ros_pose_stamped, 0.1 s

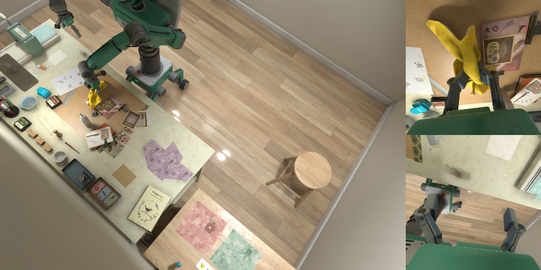R 367 -300 906, 0 0 -100, 0 -100 0, 116. L 576 90 840, 0 0 -100, 0 100 0, 9. Base. Camera 986 1026 2294, -36 -15 -92, -57 81 9
right_pose: {position: {x: 0.3674, y: -0.2995, z: 0.9058}, orientation: {x: -1.000, y: 0.000, z: 0.001, w: 0.001}}
right_gripper: {position: 0.1160}
left_pose: {position: {x: 0.5761, y: 0.0899, z: 0.8401}, orientation: {x: 0.002, y: 1.000, z: 0.000, w: 0.002}}
left_gripper: {position: 0.0092}
base: {forward: 0.0000, left: 0.0000, turn_left: 0.000}

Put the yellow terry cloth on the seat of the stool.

right_pose: {position: {x: 0.3672, y: -0.2998, z: 0.9058}, orientation: {x: -1.000, y: 0.000, z: 0.001, w: 0.001}}
left_pose: {position: {x: 0.5667, y: 0.1014, z: 0.8888}, orientation: {x: 0.002, y: 1.000, z: 0.001, w: 0.000}}
left_gripper: {position: 0.0048}
base: {forward: -0.0001, left: -0.0001, turn_left: 0.000}
